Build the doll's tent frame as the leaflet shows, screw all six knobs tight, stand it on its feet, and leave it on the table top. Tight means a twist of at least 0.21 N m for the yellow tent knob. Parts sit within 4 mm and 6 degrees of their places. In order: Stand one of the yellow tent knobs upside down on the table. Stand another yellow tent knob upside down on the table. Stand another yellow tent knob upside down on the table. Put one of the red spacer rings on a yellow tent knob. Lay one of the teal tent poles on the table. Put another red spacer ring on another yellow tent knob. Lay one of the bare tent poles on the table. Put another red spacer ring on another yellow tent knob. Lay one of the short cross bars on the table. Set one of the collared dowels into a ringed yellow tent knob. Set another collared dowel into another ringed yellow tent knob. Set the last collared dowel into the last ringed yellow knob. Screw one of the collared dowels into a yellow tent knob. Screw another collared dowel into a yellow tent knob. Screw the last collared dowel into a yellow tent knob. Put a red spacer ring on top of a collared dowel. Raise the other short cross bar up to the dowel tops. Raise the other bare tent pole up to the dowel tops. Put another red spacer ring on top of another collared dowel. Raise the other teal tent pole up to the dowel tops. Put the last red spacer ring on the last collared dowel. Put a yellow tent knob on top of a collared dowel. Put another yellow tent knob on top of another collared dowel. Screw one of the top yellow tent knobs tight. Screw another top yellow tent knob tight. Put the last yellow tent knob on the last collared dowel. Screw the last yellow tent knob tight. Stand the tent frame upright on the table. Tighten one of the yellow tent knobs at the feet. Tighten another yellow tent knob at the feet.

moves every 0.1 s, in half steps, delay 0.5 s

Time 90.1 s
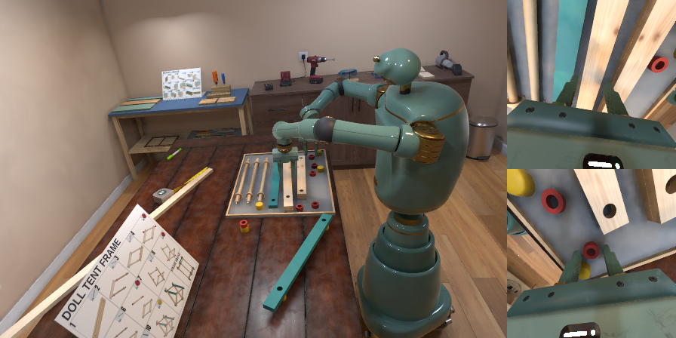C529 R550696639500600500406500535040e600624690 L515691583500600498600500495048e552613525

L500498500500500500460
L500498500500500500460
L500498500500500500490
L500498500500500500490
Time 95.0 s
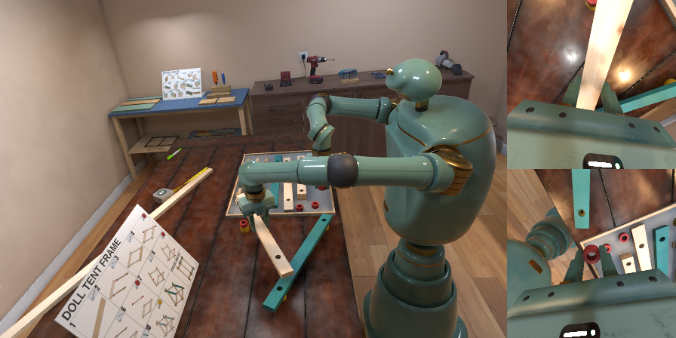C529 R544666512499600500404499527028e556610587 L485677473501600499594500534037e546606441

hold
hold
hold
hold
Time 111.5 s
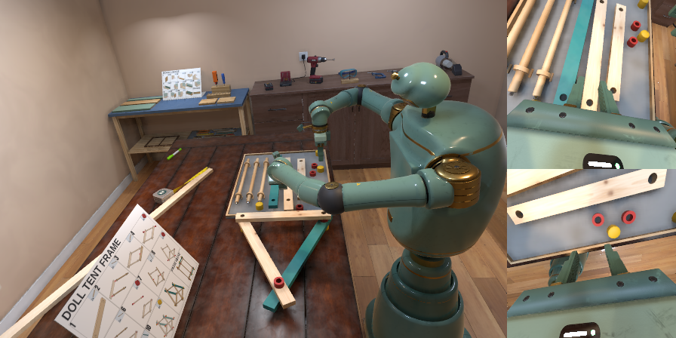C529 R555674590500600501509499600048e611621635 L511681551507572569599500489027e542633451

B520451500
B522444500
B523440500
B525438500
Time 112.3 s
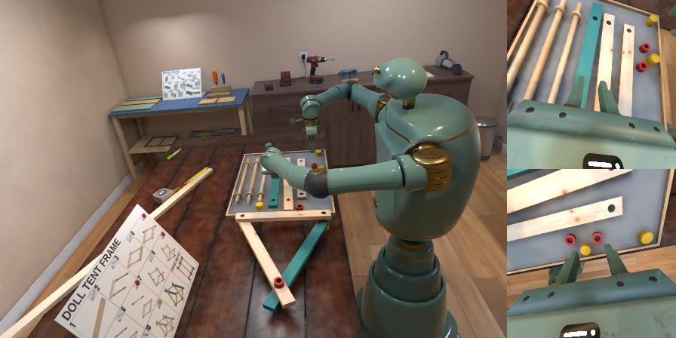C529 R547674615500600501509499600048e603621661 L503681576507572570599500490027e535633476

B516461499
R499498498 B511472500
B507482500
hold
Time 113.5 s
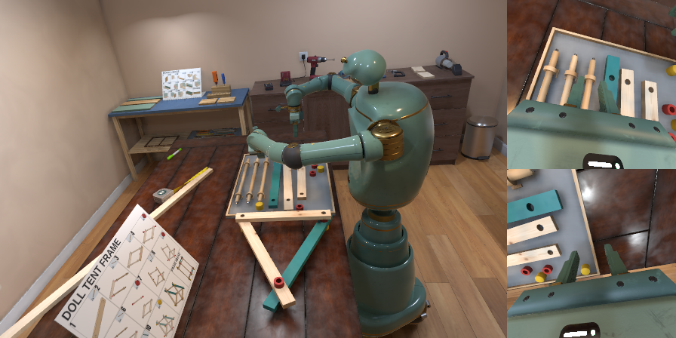C529 R534673661500600501510499600048e590621707 L490681622507572569599500489027e522633522

L501516502
hold
hold
L502498499
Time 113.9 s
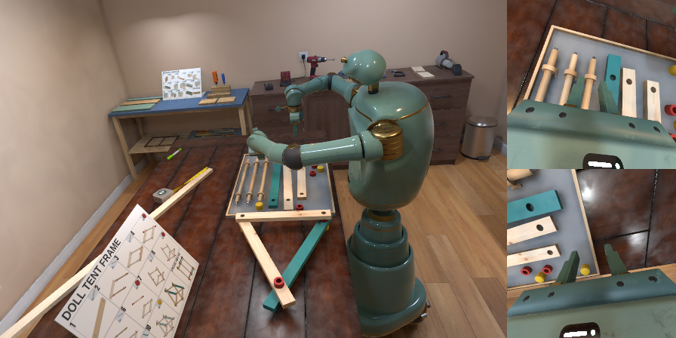C529 R534674661500600501510499600048e590621707 L490684623507572569599500489027e522636523

hold
hold
hold
L501504498
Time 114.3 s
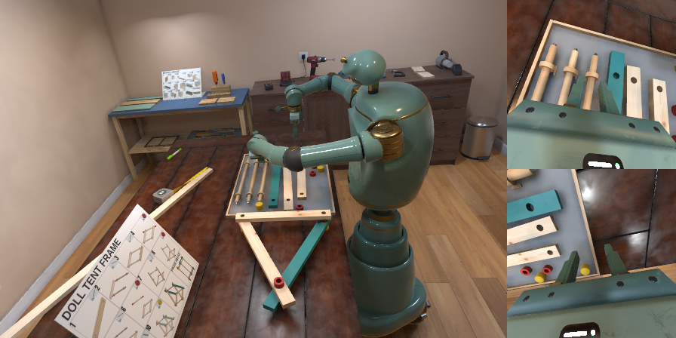C529 R534674661500600501510499600048e590621707 L490687623507572569599500489027e523637524

L501508498
L501510498
L501510498
L503510497
L503510495
L501510496
L501512498
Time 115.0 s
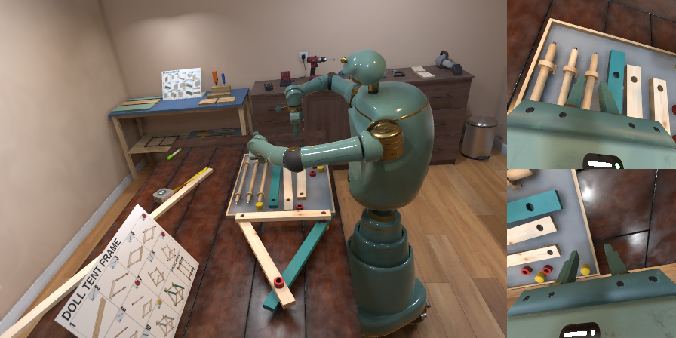C529 R534674661500600501510499600048e590621707 L490688623507572569599500489027e523637523

L502512499
L502510499
L500510500
L500512500
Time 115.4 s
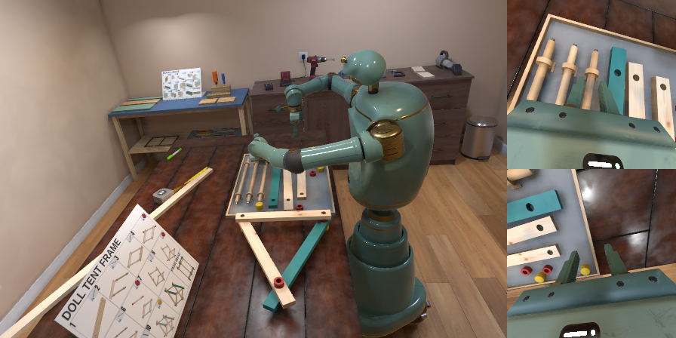C529 R534674661500600500510499600048e590621707 L491691622507572569599500489027e523639523

L502510499
L502510499
L500510500
L500510500
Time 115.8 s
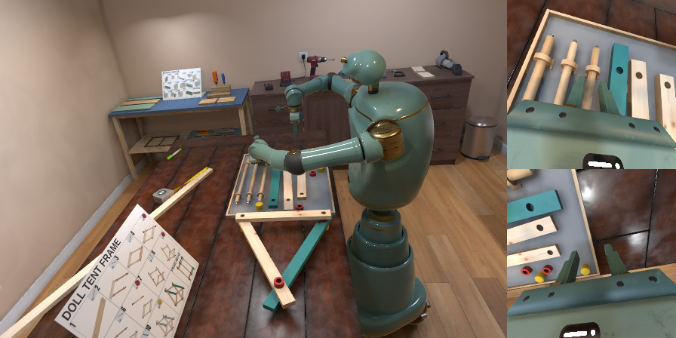C529 R534674661500600501510499600048e590621707 L491693622507572569599500489027e523640523

L502510499
L501510498
hold
hold
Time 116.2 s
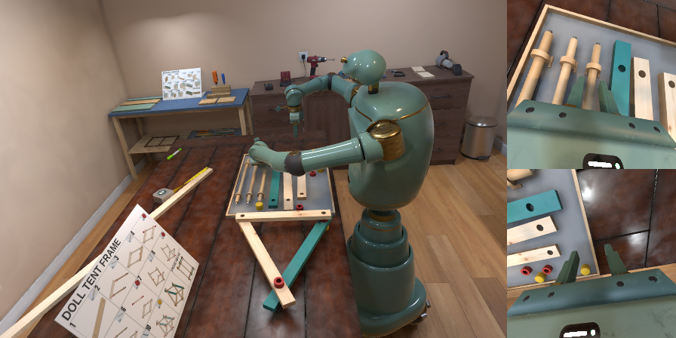C529 R534674661500600501510499600048e590621707 L491696622508572569599500489027e524642523

L500498500498500501473
hold
hold
hold
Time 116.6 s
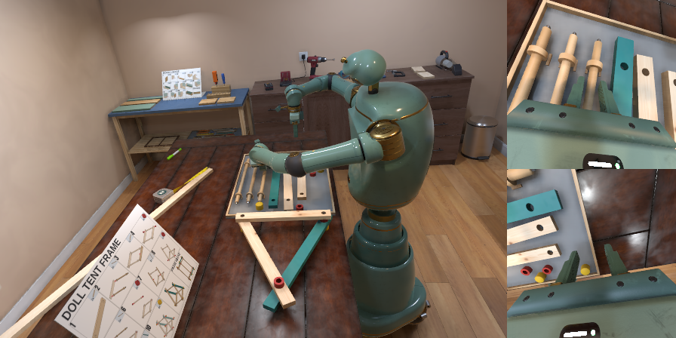C529 R534674661500600501510499600048e590621707 L491698622508572569599500489027e524643524

hold
hold
hold
hold
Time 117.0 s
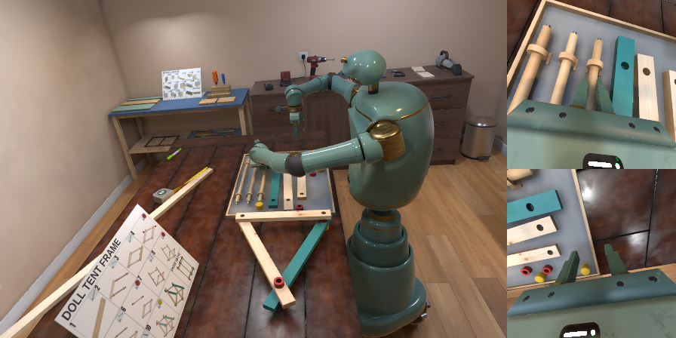C529 R534674661500600501510499600048e590621707 L491698622507572569599500489014e524643524

hold
L499500498
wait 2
L500466500
L501432496
L504408478496500499500
L510404454491500498500
L516426417485500498500
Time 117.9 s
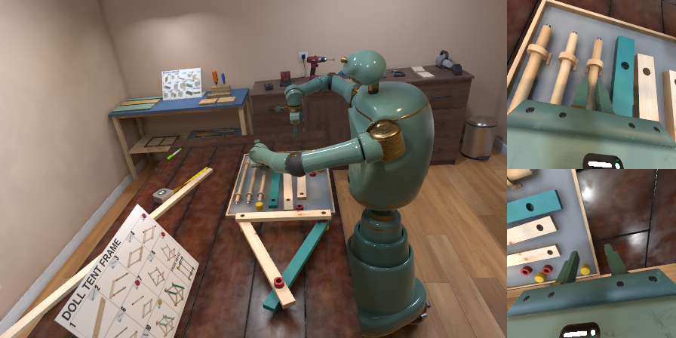C529 R534674661500600500510499600048e590621707 L491698622507572569599500489014e524643524

L521456384478500496500
L524472371474500495500
L523474369472502497500
L525474366472502497500
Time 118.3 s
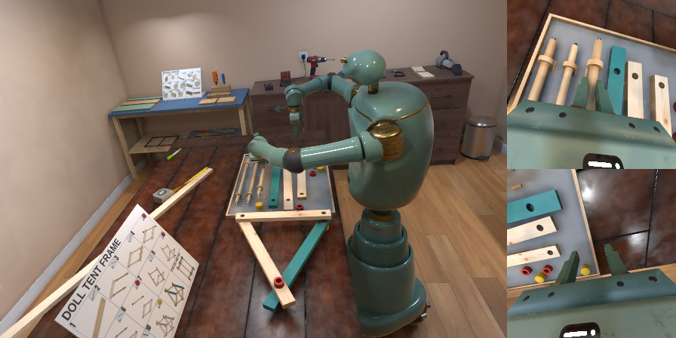C529 R534674661500600500510500600048e590621707 L491687620507573568599500490014e522635520

L525474366472500496500
L524474364472500496500
L525472366472500497500
Re500498500 L523472367472500497500e544450429
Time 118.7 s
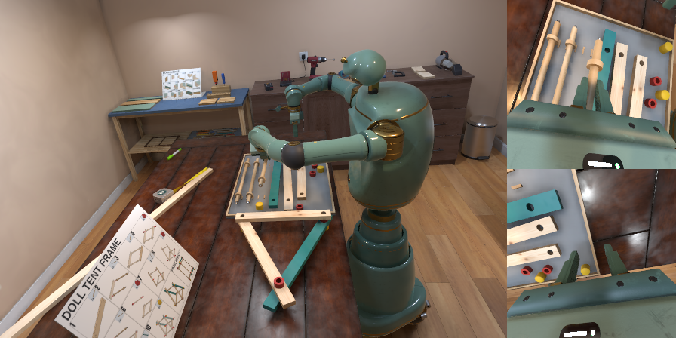C529 R534674661500600500510500600048e590621707 L494675598507581558600497492014e521622502

L523472367472498497500e549452432
L524472364472498497500
L524472364472500497500
L523470367472500497500
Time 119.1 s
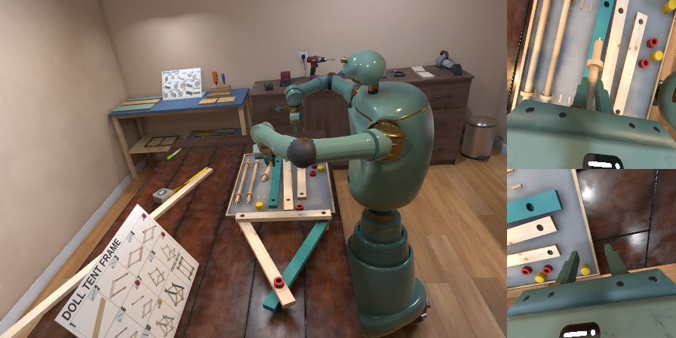C529 R534674661500600500510500600048e590621707 L499669570508591542600494493014e527611483

L522470365470498498500
L522472365471498500500
L520474364471498500500e560482456
L511478362468498499500e552486464
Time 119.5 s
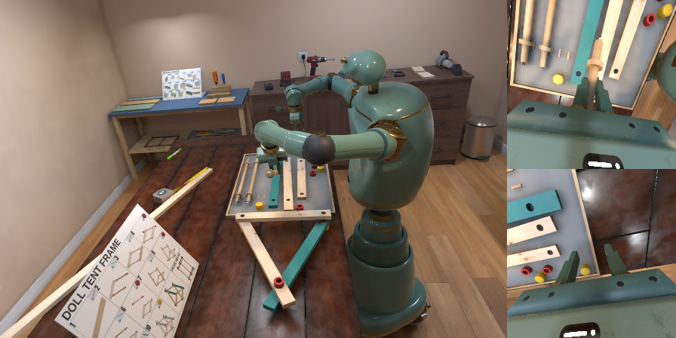C529 R534674661500600500510500600048e590621707 L505663539509597523600492496014e540601464

L502484360465498500500e541502470
L492492361463498500500e528516475
L481498360459498501500e520516482
L477502361457498502500e513512488
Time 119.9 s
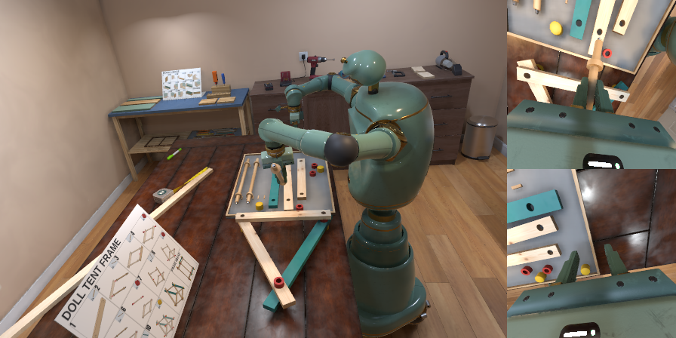C529 R534674661500600500510500600048e590621707 L509657514509599507600491498014e550598455

L475504360457498502500e510508491
L473504360457498502500
L471502361457498504500
L471502361458498506500
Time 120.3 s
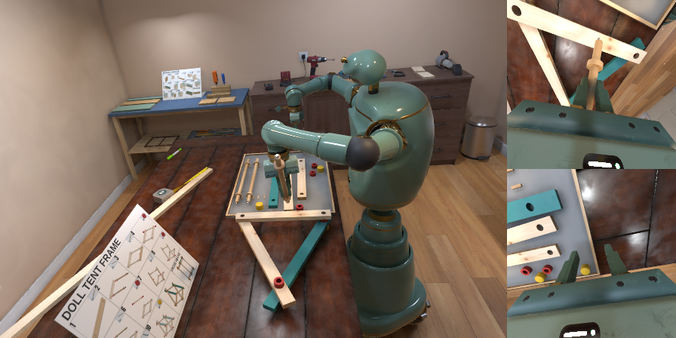C529 R534674661500600500510500600048e590621707 L510654485509598484600491502014e560599448

L474500364460498505500
L478500384464500504500
L483500411471500502500
L490498451482500503500
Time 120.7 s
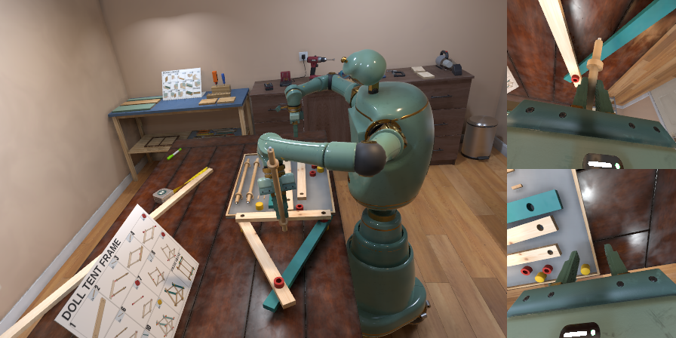C529 R534673661500600500510500600048e590620707 L505655456509590457600493506014e563601445

L495496483
hold
hold
hold
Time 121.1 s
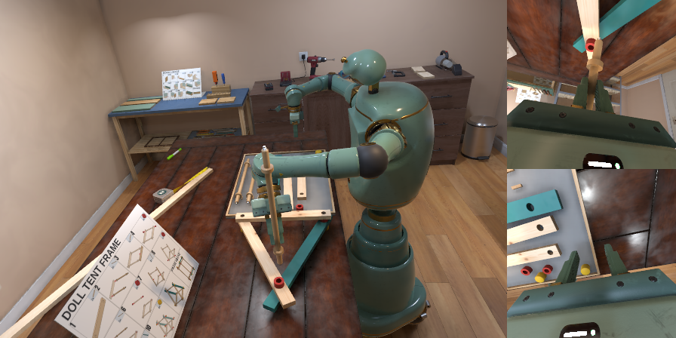C529 R534674661500600501510499600048e590620707 L500656429508575435600497509014e564602444

L502502499
L499506498
L499510498
L499510498
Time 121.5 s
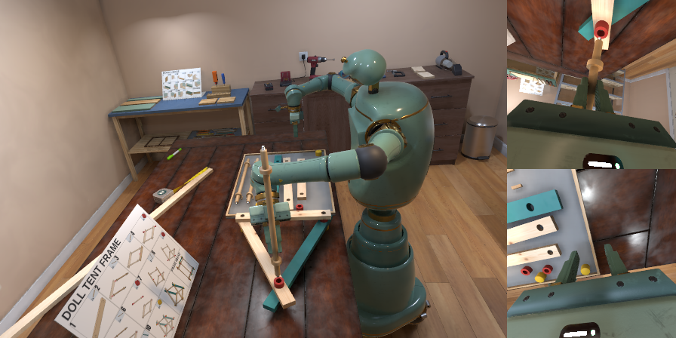C529 R534674661500600501510499600048e590620707 L498655422507570429600499509014e563603444

L499510498
L500510500
L500510500
L500508500
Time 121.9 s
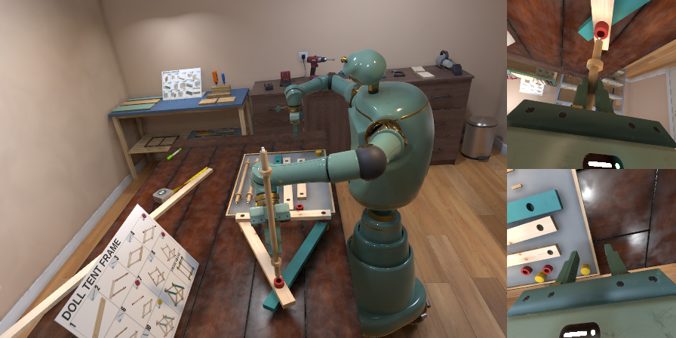C529 R534674661500600501510499600048e590620707 L498657422507570429600499509014e563603444

L502508499
L502510501
L502512501
L500510500
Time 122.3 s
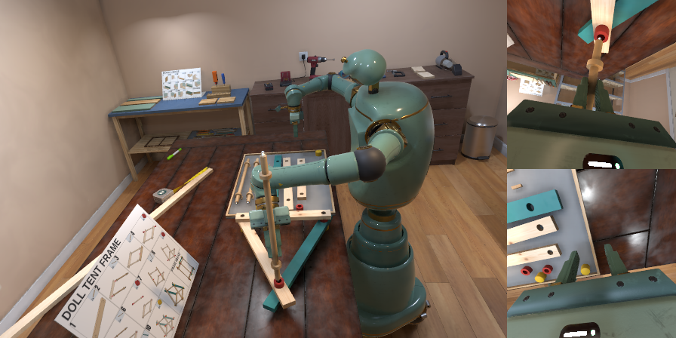C529 R534674661500600501510499600048e590620707 L498659422507570429600499509014e563604444

L500510500
L500510500
L502510501
L502510499
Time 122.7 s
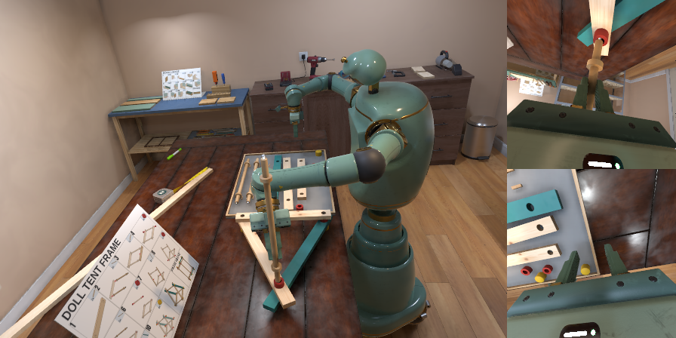C529 R534674661500600501510499600048e590620707 L498661422507570429600499509014e563605444

L500510500
L500510500
L501510502
L502498499
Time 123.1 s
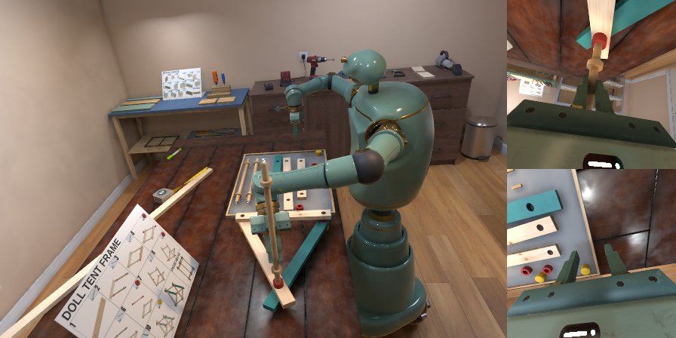C529 R534674661500600501510499600048e590620707 L498664422507570429600499509014e562606444

hold
hold
hold
hold
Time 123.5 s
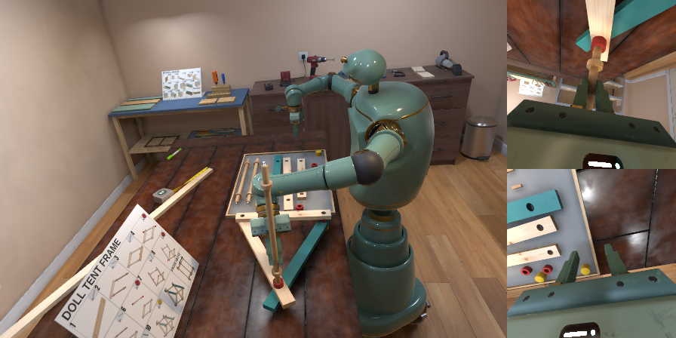C529 R534674661500600500510499600048e590620707 L498665422507569428600499509014e562607444

hold
L501498502
L501496502498500501500
L502496499
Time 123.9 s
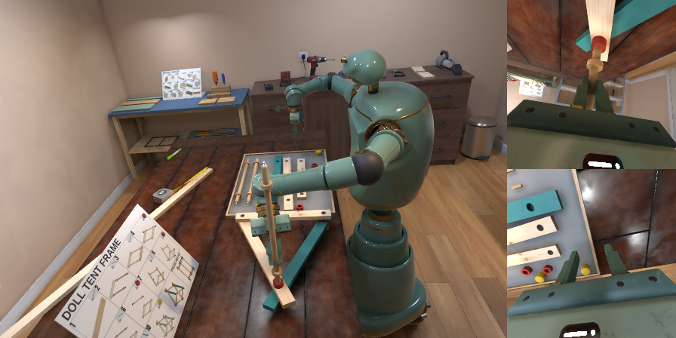C529 R534674661500600501510499600048e590620707 L498665422507570429600499509014e562607444

hold
L503502497
L502506499
hold
hold
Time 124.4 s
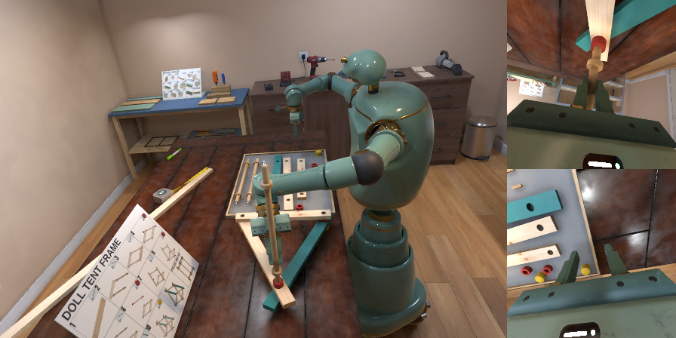C529 R534674661500600501510499600048e590620707 L498665422507570428600499509014e562607444

hold
L502502499
L502506499
L500508500
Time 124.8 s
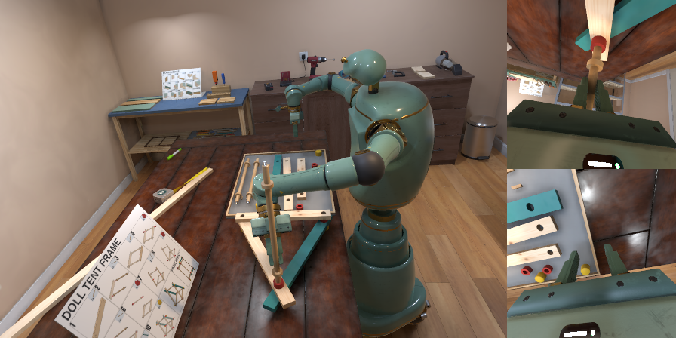C529 R534674661500600501510499600048e590620707 L498666422507569428600499509014e562607444

L500508500
L500508500
L502508499
L502508499
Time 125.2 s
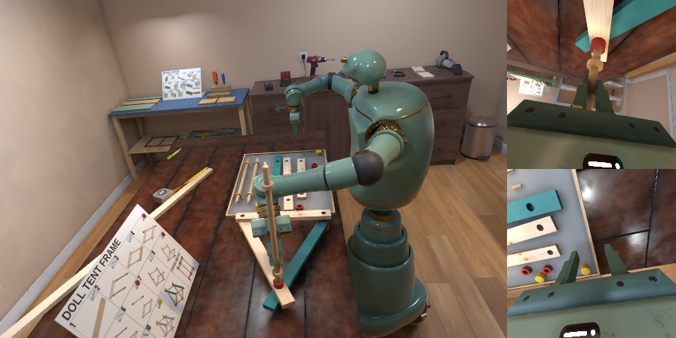C529 R534674661500600501510499600048e590620707 L499666422507569428600499509014e562607444

L502510499
L500510500
L500498500
hold
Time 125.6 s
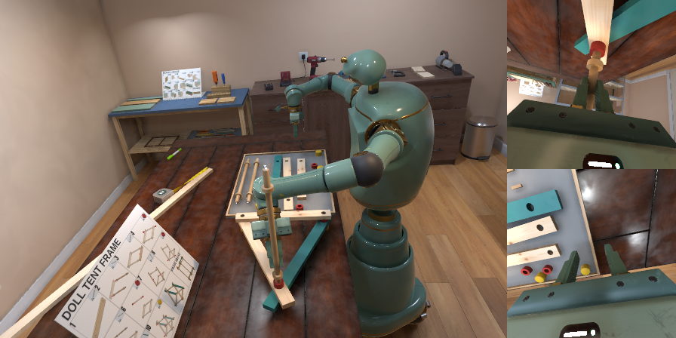C529 R534674661500600501510499600048e590620707 L498668422507569428600499509014e561608444

hold
hold
L502500499
hold
